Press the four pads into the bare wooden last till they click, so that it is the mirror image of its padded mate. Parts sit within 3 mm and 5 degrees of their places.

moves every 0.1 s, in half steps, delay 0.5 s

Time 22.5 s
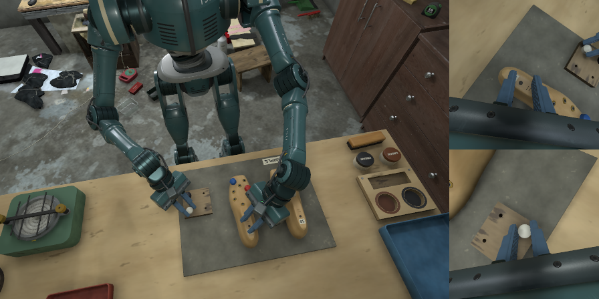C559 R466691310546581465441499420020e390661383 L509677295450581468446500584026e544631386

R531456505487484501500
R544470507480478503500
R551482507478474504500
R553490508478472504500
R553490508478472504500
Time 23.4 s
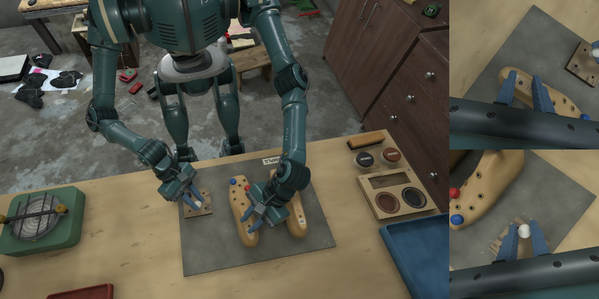C559 R478680312552576461460482410020e392659379 L509677295450581468446500584026e544631386

R552490510478472504500
R553490508476474503500
R547492509479476502500
R541492507483478503500
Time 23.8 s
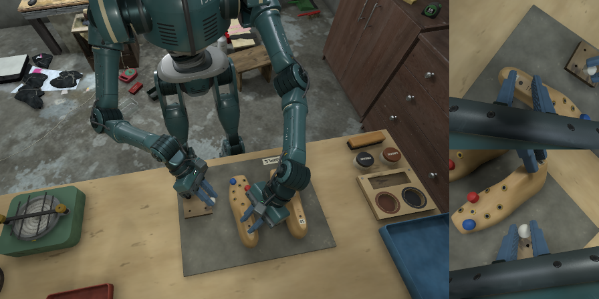C559 R489677315558571460478466408020e396659377 L509677295450581468446500584026e544631386

R525494503
R510500500497496500500
hold
hold
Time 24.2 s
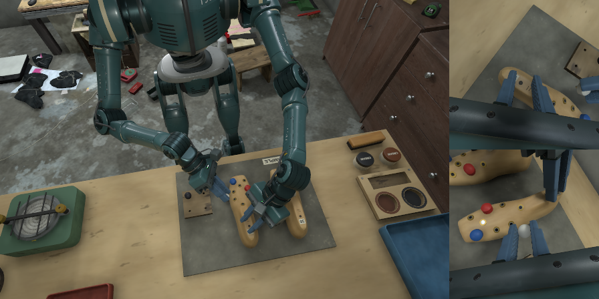C559 R499675317564566460495451413020e400657375 L509677295450581468446500584026e544631386

R523508495500500500500
R544516487
R540522485
R519526484
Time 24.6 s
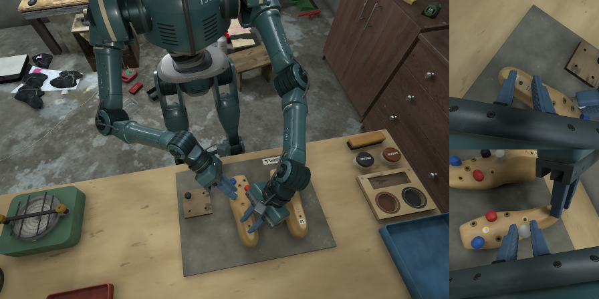C559 R501674317565565460499449414020e402657374 L509677295450581468446500584026e544631386

R503526485
R500524486
R496530485500500500500
R494536481
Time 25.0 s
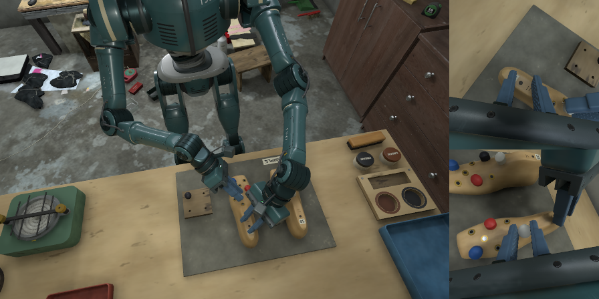C559 R508677316565565460499449414020e408656373 L509677295450581468446500584026e544631386

R494536481
L502518501
R492528487
hold
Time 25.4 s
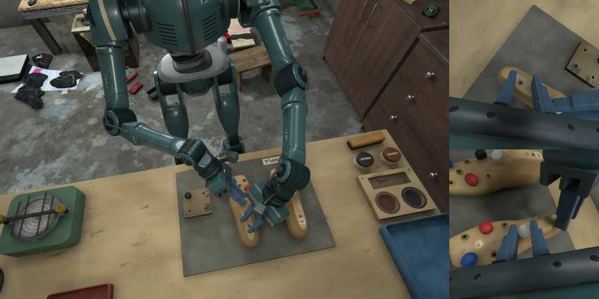C559 R508679314566564461499448414020e408656374 L508677295451581468445500584025e544631386

R494526488
R496514495
R497502500
R499498502
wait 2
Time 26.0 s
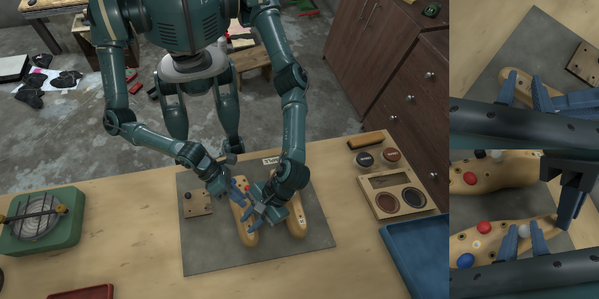C559 R508680313567563461499448415020e408657374 L508677295451581467445500584025e544631386

R500502500500500500500
hold
hold
hold
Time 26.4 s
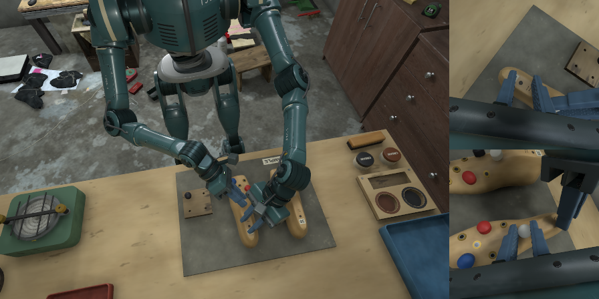C559 R508680313565564460499448414020e409656374 L509677295450581468446500584026e544631386

R501502498
hold
hold
hold
R501502498500500500510
R501502498500500500509
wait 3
R487492508504502501500
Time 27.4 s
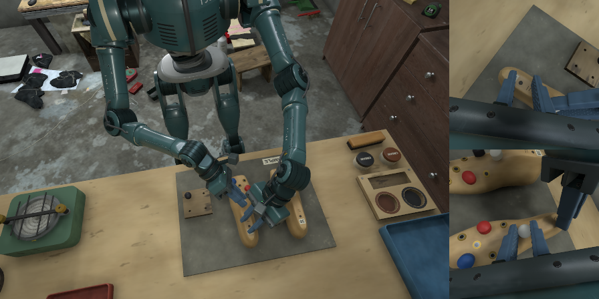C559 R509680313565564460499448415026e409656374 L509677295450581468446500584026e544631386

R466476520507506500500
R446476523513514499500
R437496516521522498503
R433512511526526499500
R431516510526528499500
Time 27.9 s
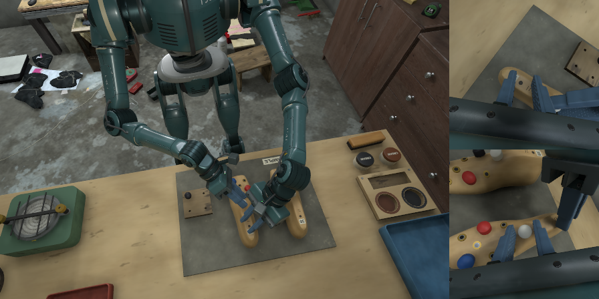C559 R508680314565565460498449414029e408656374 L509677295450581468446500584026e544631386

R429516510526528499500
R429516510526528499500
R429516510527528497500
R430516512527528497503
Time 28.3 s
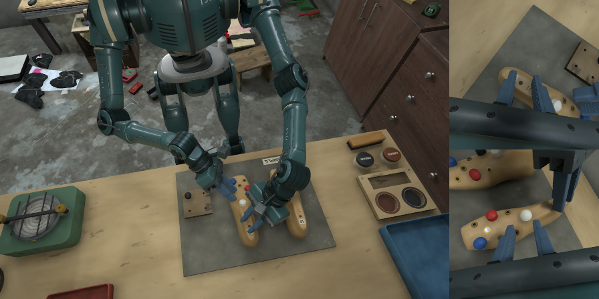C559 R497677318561568460488458410032e399659377 L509677295450581468446500584026e544631386

R429516510526528499500
R430516512526528499500e468506524
R436516511524526500500e472506522
R445514508521522498500
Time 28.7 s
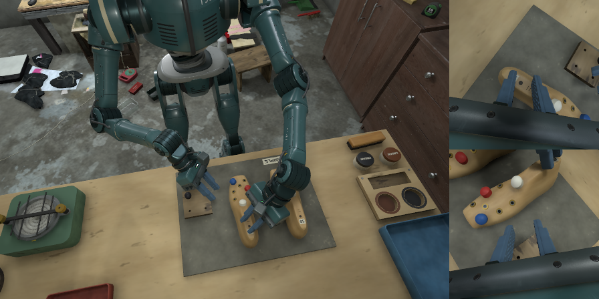C559 R481681321554575462467478408032e391660381 L509677295450581468446500584026e544631386

R463508503514516500500
R483504503
hold
R500502497500500500500
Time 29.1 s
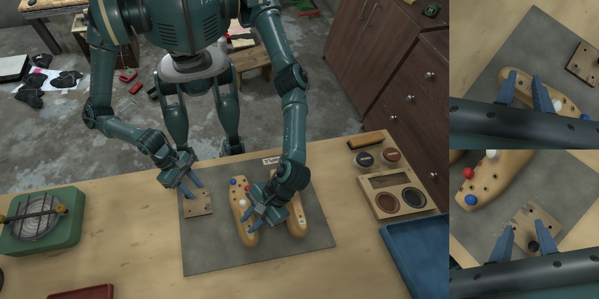C559 R466683324548581467449495414035e384662386 L508677295450581468446500584026e544631386

hold
R506514495
R514534490
R515540489502500501500
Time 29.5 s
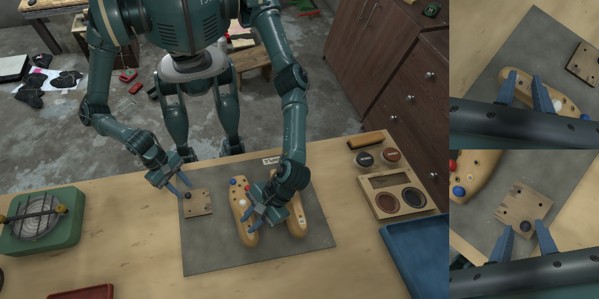C559 R461684324546583468443500418035e381661387 L509677295450581468446500584026e544631386

R510534493
R503520495
R501512498
hold
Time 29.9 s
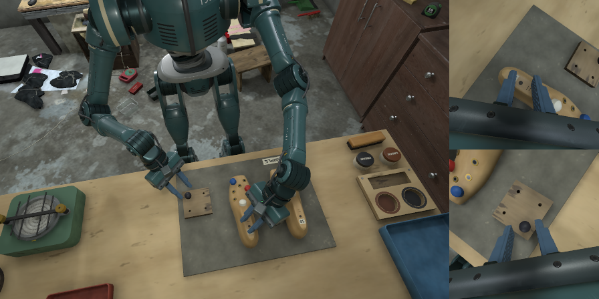C559 R462687323546583468443500418035e382662388 L509677295450581468446500584026e544631386

R500502500501500498465
hold
hold
hold
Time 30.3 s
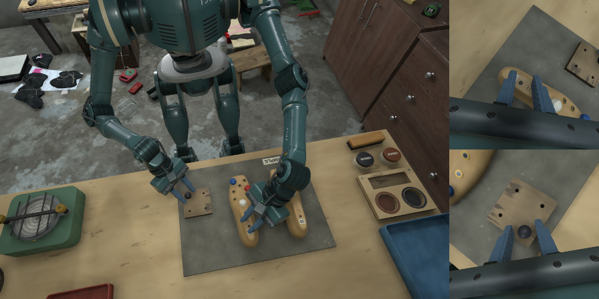C559 R464692323545584469443500418035e384663388 L509677295450581468446500584026e544631386

hold
R500488497
R501468498
R512456497496498495500
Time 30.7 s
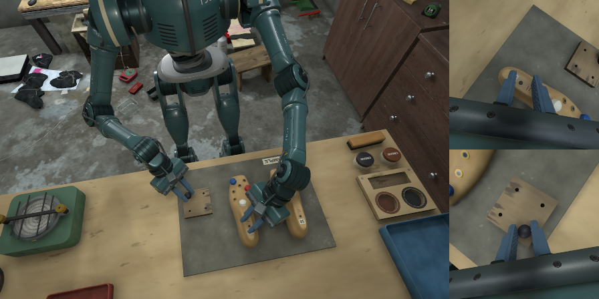C559 R464692323546583469443501418021e384663388 L509677295450581468446500584026e544631386

R532460496490496486500
R550474496484492478500
R558488498481490474500
R560498499481490472500
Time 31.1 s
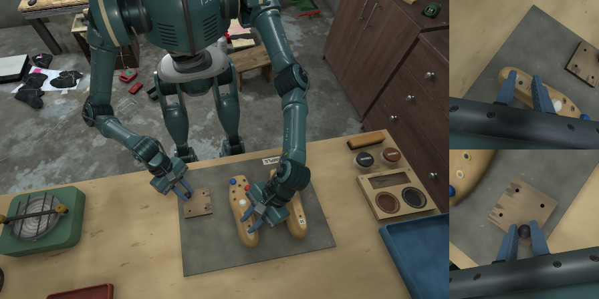C559 R464688323546583469443501418020e383662387 L509677295450581468446500584026e544631386

R562500500479490470500
R560500499479490470500e522522528
R560500499481490472500
R558500498481490472500
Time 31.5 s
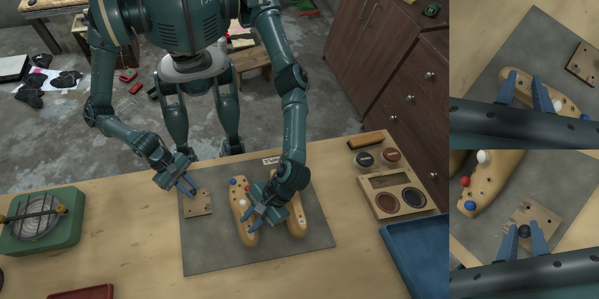C559 R474682322560571463448500415020e385664388 L509677295450581468446500584026e544631386

R554498500481490474500
R537498500488494482500
R516500499494498491500
hold
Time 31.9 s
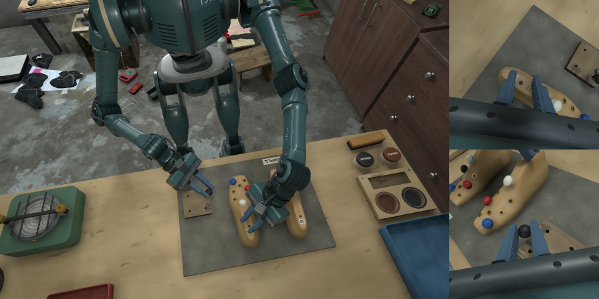C559 R486682322575551459454497411020e389668394 L509677295450581468446500584026e544631386

hold
hold
hold
hold
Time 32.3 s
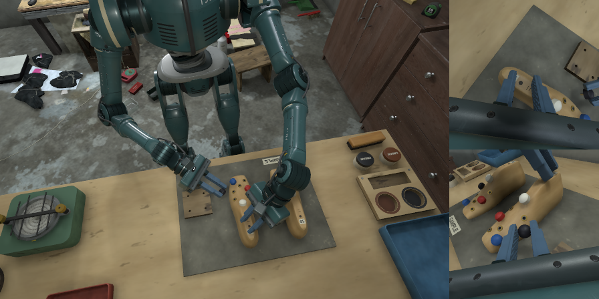C559 R492682322582539458456495410020e392669395 L509677295450581468446500584026e544631386

hold
R522496486
R544492477500500503500
R544500477
R526516484
R514524490
R510524493
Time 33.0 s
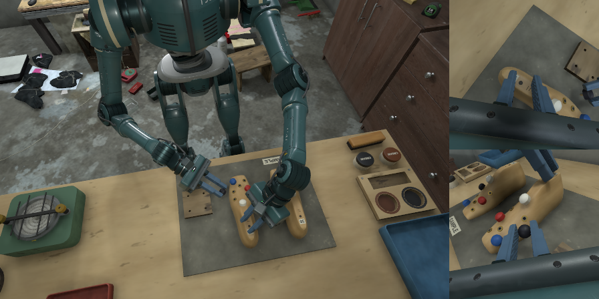C559 R495681321582539458457495410020e393669394 L509677295450581468446500584026e544631386

R507530493
R507538493
R505534493
hold
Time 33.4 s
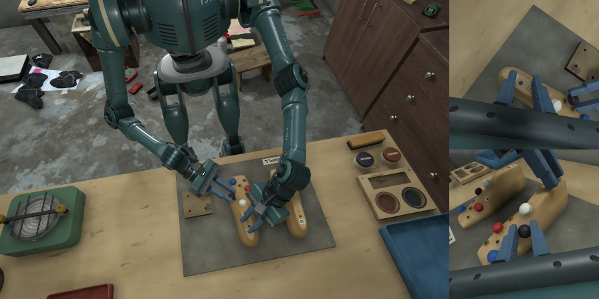C559 R500683318582540458456495410020e400669391 L509677295450581468446500584026e544631386

R501528496
hold
R501526496
R500512497
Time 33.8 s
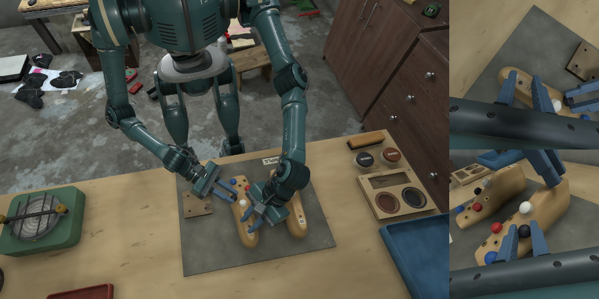C559 R501685318582538458456495410020e400669391 L509677295451581467445500584025e544631386

R497500498
R496498499
hold
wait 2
R500502500
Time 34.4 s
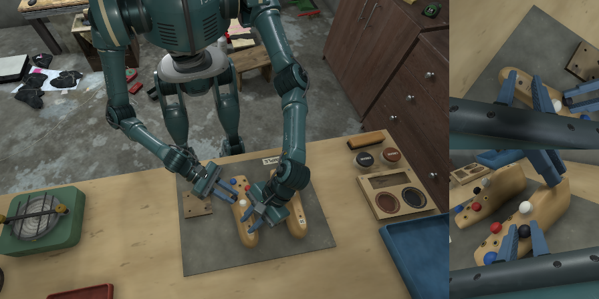C559 R501685318582540458457495410020e401669391 L509677295450581468446500584026e544631386

hold
hold
hold
R501502498
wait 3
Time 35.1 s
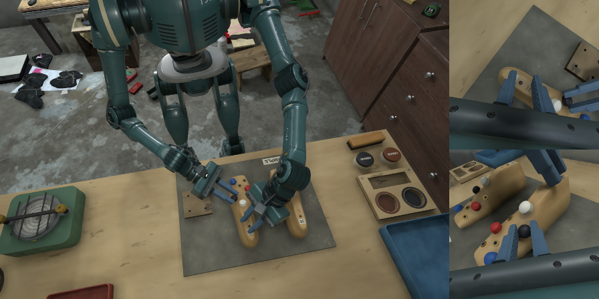C559 R501685318581540458456495410020e401669391 L509677295450581468446500584026e544631386

R501502498500500500510
R501502498500500500509
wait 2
R494496501 L500510503
R479478512502500504500 L502484504
R467462526506498512510 L506454512501500498514
R472456536512496521500 L516426533
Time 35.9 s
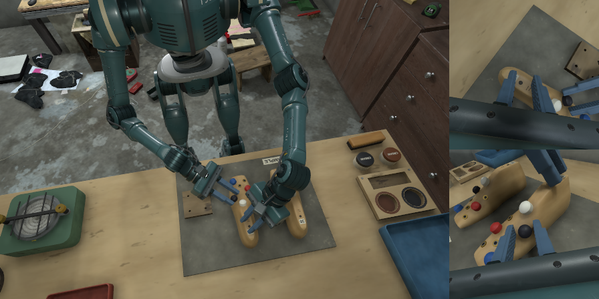C559 R501685318581540458456495410029e401669391 L509677295450581468446500584026e544631386

R482460539515496528516 L529424555500500500527
R487464535517496532500 L537430568
R487464535518494533507 L536436570500500500516
R486464537518494533500 L529448560
R488464538518494533506 L521462542
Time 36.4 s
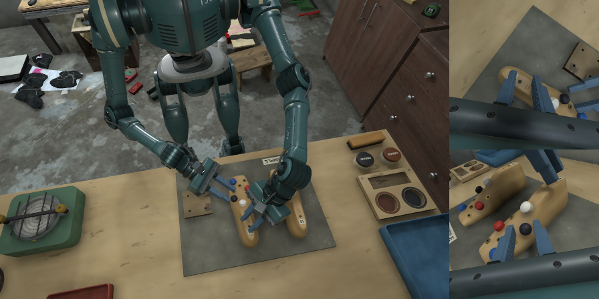C559 R496678322579548461458495409039e397668391 L510669298451581468446500584035e550630388

R487466535518496530500 L512480521
R488472531514496525500 L504494508
R492484519508496516500
R498494506
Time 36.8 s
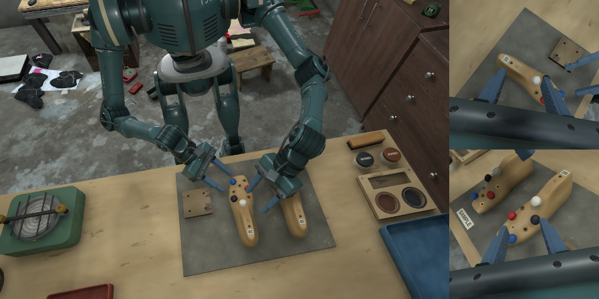C559 R494672329568566470462497408054e399663383 L516657310452581468445501584060e565630398

hold
hold
hold
hold
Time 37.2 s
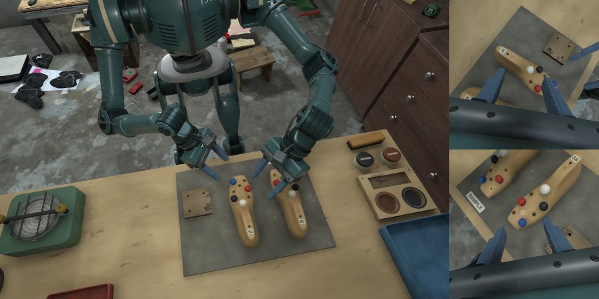C559 R492665336555581479465500406060e403658375 L518653314451581468446500584060e567630399

hold
hold
hold
hold
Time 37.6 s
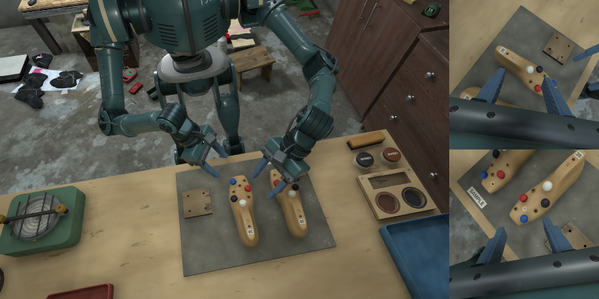C559 R492665336554582481466500406060e403657375 L518653314451581468446500584060e567630399

hold
hold
hold
hold
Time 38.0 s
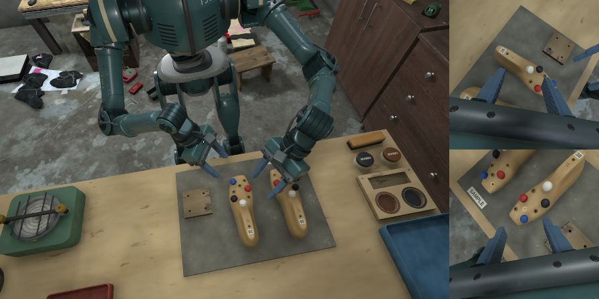C559 R492665336554582481466500406060e403658375 L518653314451581468446500584060e567630399

hold
hold
hold
hold
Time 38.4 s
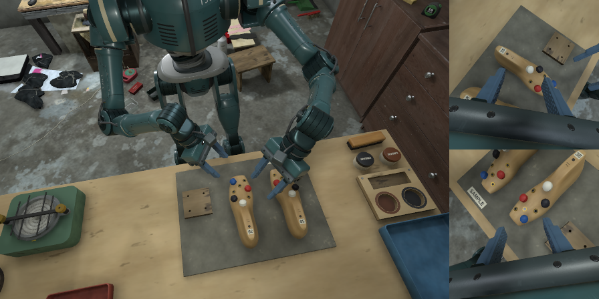C559 R492665336554582481466500406060e403658375 L518653314451581468446500584060e567630399

done
